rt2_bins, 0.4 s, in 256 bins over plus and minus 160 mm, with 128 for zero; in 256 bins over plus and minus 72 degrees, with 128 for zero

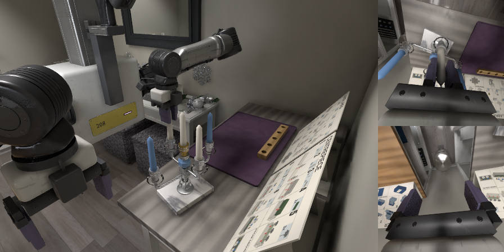R 500 -340 332, 0 0 -100, 0 100 0, 94. L 339 43 285, 0 -1 -100, -1 100 -1, 19. Base. Camera 779 -399 593, -55 68 -48, 79 62 -2

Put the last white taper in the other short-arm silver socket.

0 128 128 128 128 128 128 0 128 128 133 128 128 128 176 128 128 128
